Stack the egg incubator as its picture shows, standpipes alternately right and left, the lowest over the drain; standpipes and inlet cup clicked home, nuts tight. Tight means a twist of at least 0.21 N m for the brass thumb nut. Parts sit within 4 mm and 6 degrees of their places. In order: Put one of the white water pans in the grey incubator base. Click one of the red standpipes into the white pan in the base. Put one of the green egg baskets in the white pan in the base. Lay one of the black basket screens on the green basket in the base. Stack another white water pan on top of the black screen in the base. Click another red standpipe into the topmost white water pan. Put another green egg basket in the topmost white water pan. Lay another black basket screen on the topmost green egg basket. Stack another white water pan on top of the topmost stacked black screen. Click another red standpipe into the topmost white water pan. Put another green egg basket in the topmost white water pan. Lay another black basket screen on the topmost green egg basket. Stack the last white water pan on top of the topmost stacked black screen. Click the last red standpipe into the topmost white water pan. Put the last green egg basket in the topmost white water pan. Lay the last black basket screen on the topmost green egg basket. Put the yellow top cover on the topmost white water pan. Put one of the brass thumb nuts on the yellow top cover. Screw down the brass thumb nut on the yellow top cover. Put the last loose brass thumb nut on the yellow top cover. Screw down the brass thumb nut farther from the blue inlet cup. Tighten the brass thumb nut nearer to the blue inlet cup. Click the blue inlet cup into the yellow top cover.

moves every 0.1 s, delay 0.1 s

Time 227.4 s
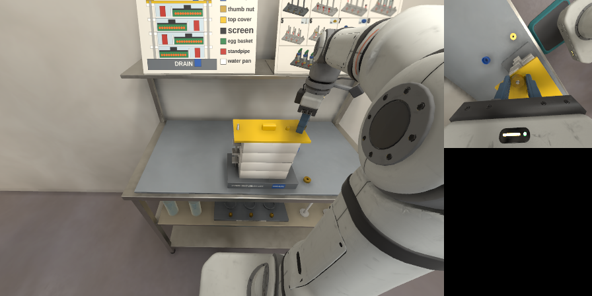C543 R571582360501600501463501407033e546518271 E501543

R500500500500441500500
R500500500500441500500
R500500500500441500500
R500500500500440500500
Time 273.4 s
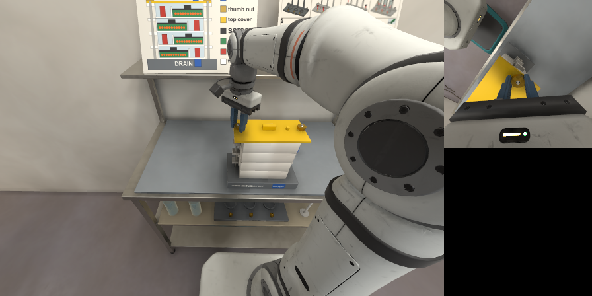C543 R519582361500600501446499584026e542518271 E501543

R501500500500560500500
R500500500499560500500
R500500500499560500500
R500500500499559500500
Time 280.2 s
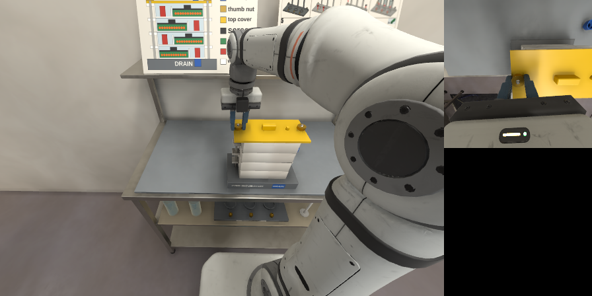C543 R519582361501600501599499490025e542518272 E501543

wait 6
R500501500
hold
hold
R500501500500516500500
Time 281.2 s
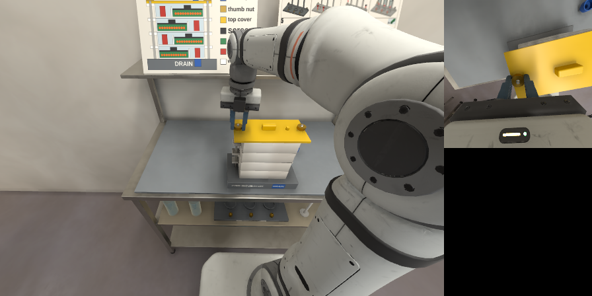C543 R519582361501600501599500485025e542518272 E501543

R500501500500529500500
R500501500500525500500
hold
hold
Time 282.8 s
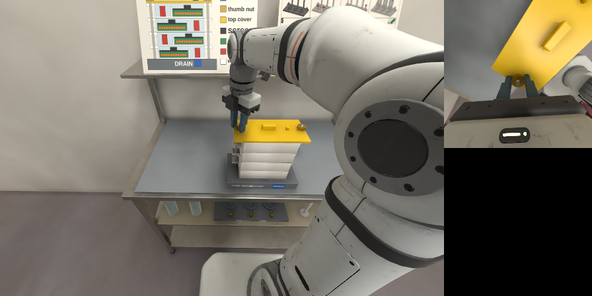C543 R519582361501600501561500421031e542518272 E501543

hold
hold
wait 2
R501488500500498500500
R501476500500495500500
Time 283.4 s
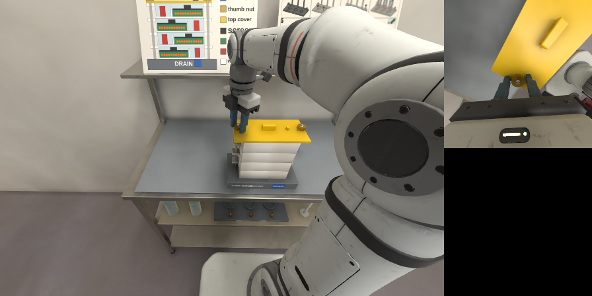C543 R519581361500600501561501421034e542518271 E501543

R503472500500489500500
R506477500500483500504
R510480500500480500500
R513482500500480500500
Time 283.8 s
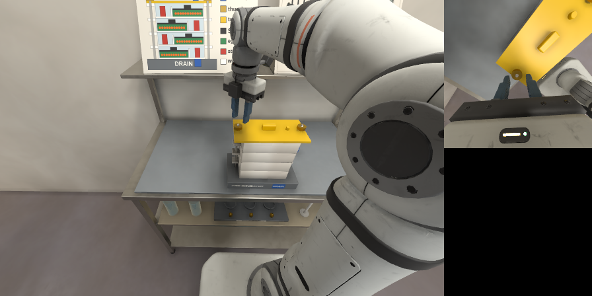C543 R522571361500600501576501435034e542518271 E501543

R514484499500480500500
R516486500500480500500
R518487500500480500500
R519489500500480500500
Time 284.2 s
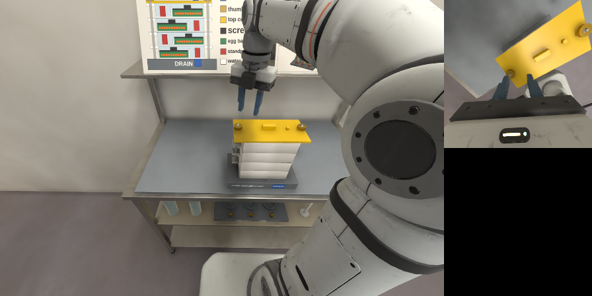C543 R528565361500600501591501459038e543517270 E501543

R519491500500480500500
R520493499500481499500
R521494500500481499500
R521495500500480500500
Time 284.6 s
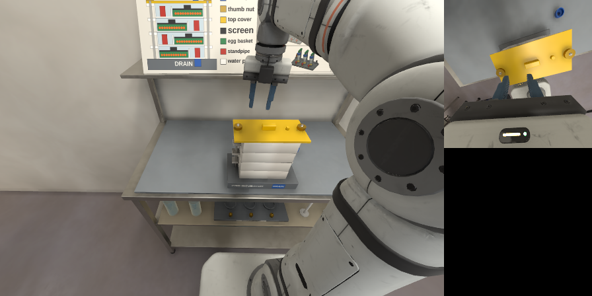C543 R536561361500600501599500485038e543517270 E501543

R521496500500480500500
R521497499500480500504
R521498499500480500500
R522499500500480500500
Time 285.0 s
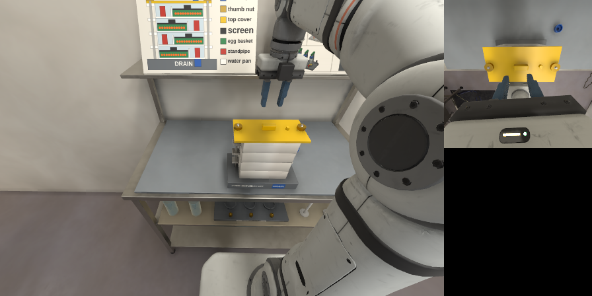C543 R545560361499600500599501514042e544517270 E501543

R522500500500480499500
R521501500501480499500
R521502499501481500500
R521503499500481500500
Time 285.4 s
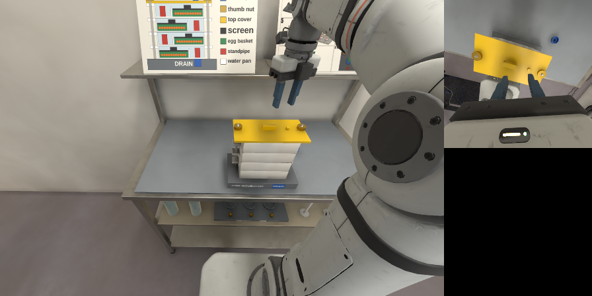C543 R553561361499600501591500541042e545517270 E501543

R521505499500480500503
R520507500500480499500
R520508499500480499500
R519509500500480500495
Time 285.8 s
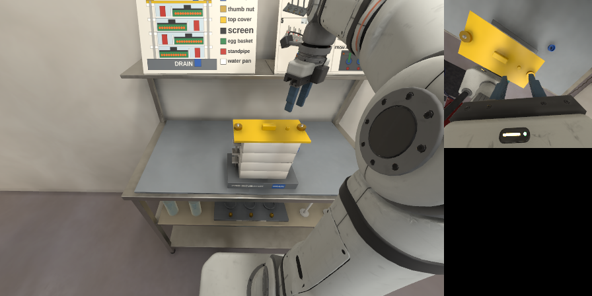C543 R561563360500600500578500562045e545518270 E501543

R518512500500480500500
R517514500500481500500
R515516499501481500500
R513517499501481500500
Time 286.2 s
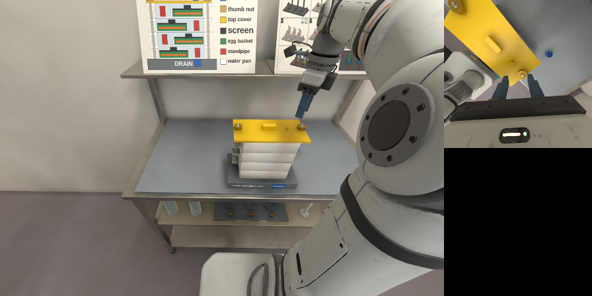C543 R569569360499600500556500583040e546518271 E501543

R509519499500482499500
R505518500500484499500
R502513500500490500500
R501506500500495500500
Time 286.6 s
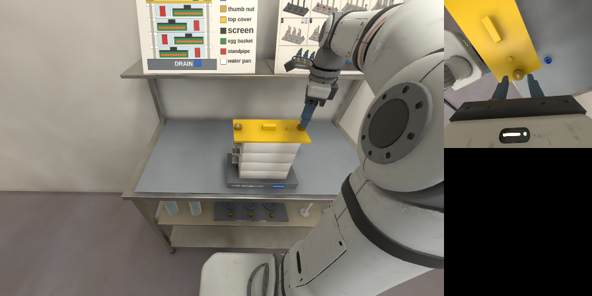C543 R571576360500600500536500593040e546518271 E501543

hold
hold
hold
hold
hold
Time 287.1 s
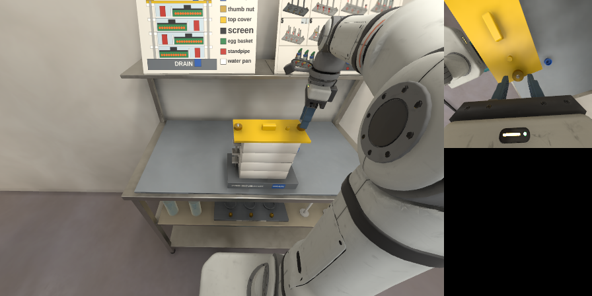C543 R571576360500600500535500594040e546518272 E501543

R500505500
R500510500
R500514500
R500515500
R500510500
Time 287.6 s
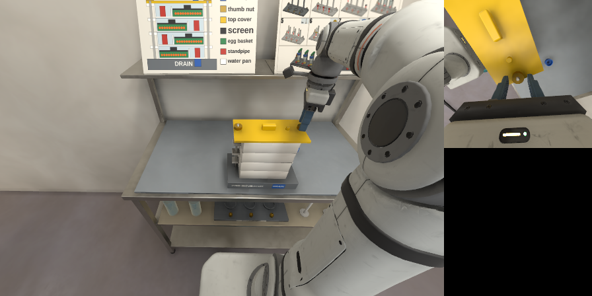C543 R571580360500600500535500594040e546518272 E501543

R500504500500500500460
hold
R500499499500504500500
R500499500500521500500
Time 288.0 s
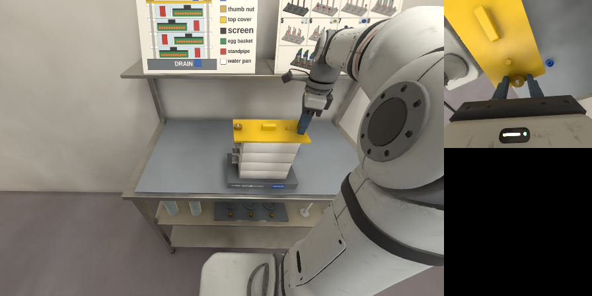C543 R571582360500600500535500594034e546518272 E501543

R500499500500540500500
R500499500500551500500
R500499500500554500500
R500499500499554500500
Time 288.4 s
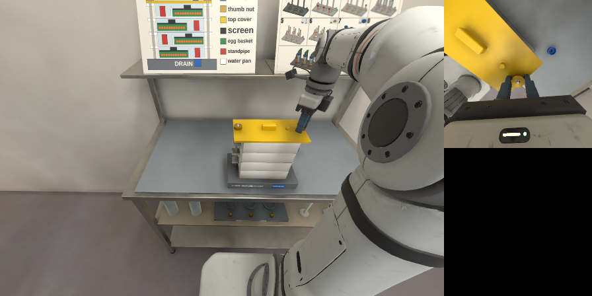C543 R571582360500600500579500561027e546518271 E501543

R500499500499554500500
R500499500499554500500
R500499500500554500500
R500499500499554500500
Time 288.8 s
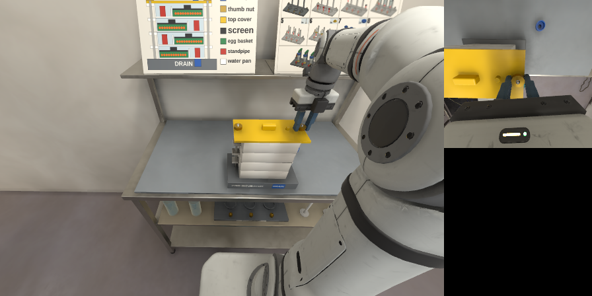C543 R571582360500600500600500490027e546518271 E501543

R500499500499554500500
R500499500499554500500
R500499500500551499500
R500499500500534499500
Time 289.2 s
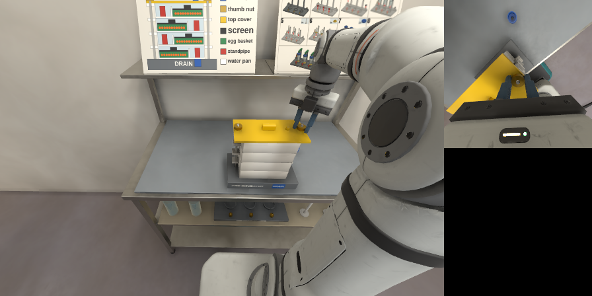C543 R571582360500600500566500425027e546518271 E501543

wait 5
R500498500
hold
hold
R501498500500520500500
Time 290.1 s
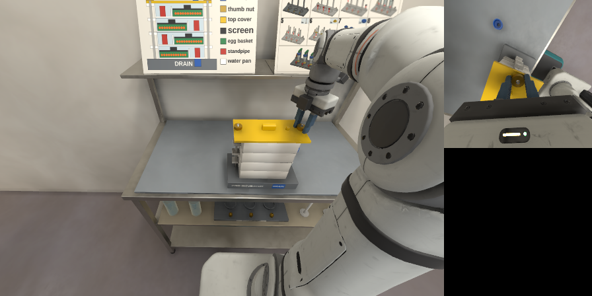C543 R571582360501600500550500413027e546518271 E501543

R501498500499536500500
R501498500500530500500
R500498499500513500500
hold
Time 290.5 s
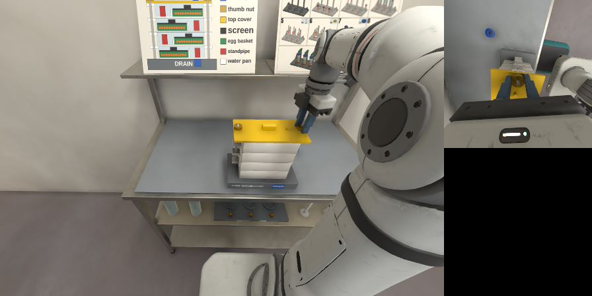C543 R571582360500600500517500402027e546518271 E501543

hold
hold
hold
R499499499500519500500
R499499499500535500500
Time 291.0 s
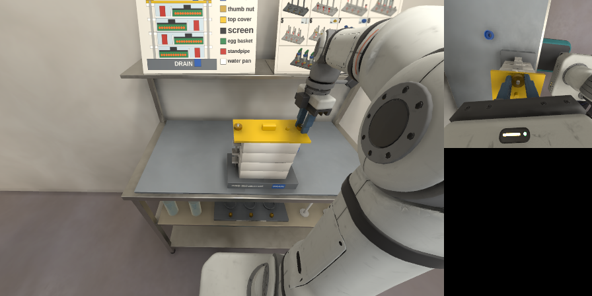C543 R571582360501600500508500400027e546518271 E501543

R500499500500529500500
R501499500499512500500
hold
hold
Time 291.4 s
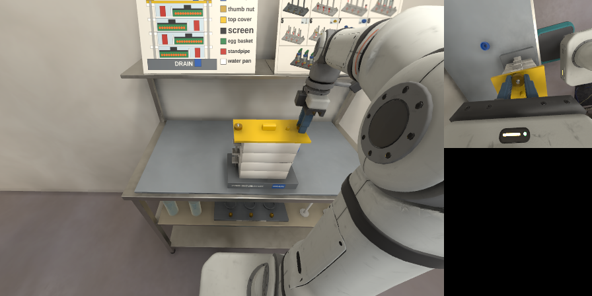C543 R571582360500600500483500402025e546518271 E501543

R501499499500524500500
R501499499499543500500
R501499499499536500500
R501499499500516500500
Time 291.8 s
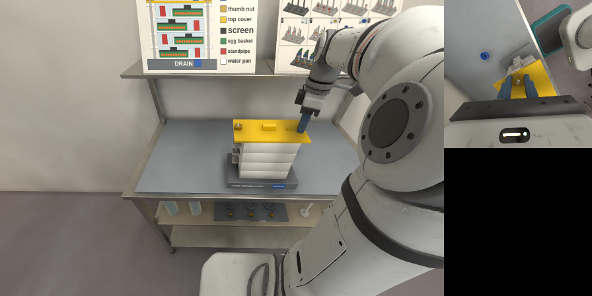C543 R571582360500600500447500415026e546518272 E501543

hold
R500499500500502500500
hold
hold
R500499500500512500500
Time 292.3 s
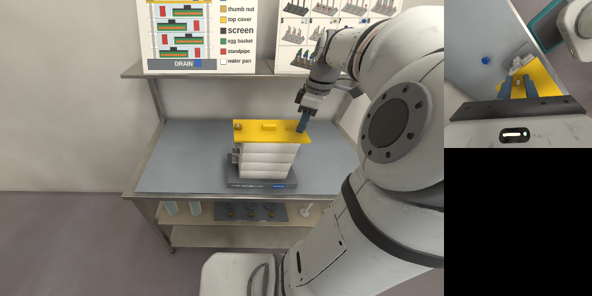C543 R571582360500600500444500417026e546518271 E501543

R500499500500522500514
R500499500500519500507
hold
hold
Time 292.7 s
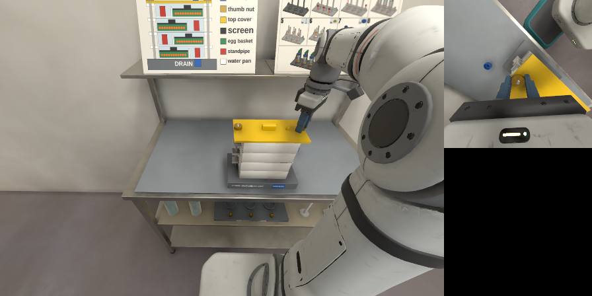C543 R571582360500600500428500430034e546518271 E501543

hold
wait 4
R500501500
hold
hold
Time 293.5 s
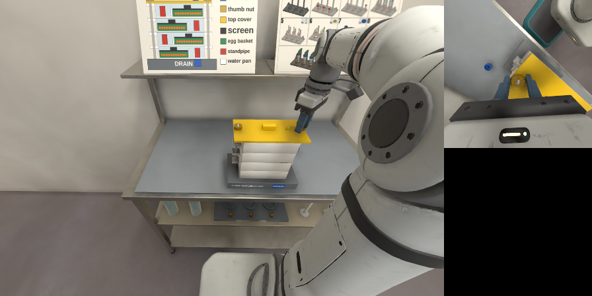C543 R571582360500600500428500431034e546518271 E501543

hold
R500487500500499500504
R502475503
R511474511500498501500
R521485521500497501505
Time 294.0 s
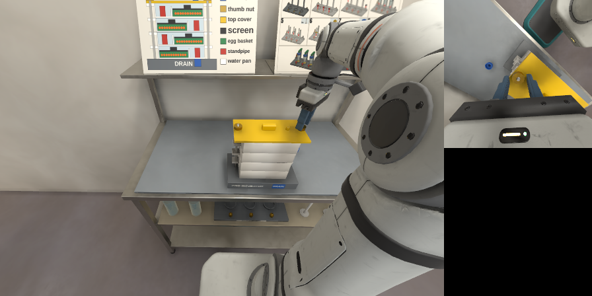C543 R572576361500600500428500430038e547518274 E501543

R530501531501496501500
R534515535502495501504
R532529533502494502500
R527540530503494503505
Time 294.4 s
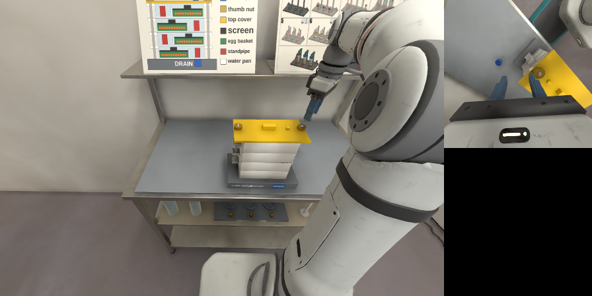C543 R584577373498600502433500426047e553521288 E501543

R519548526503495503500
R514552523503495503500
R509554522503494503500
R507554521504494504500
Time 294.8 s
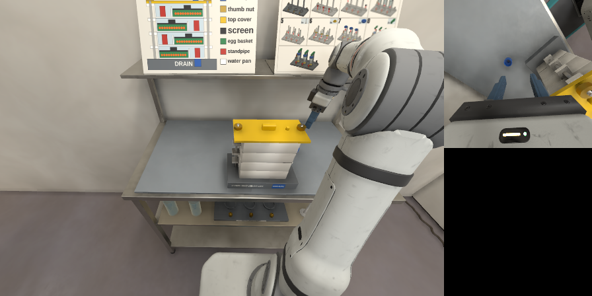C543 R591597384493600504439499421052e559525299 E501543

R506554520504494504500
R506553518503494504500
R504549513502495503500
R502541508502496502500
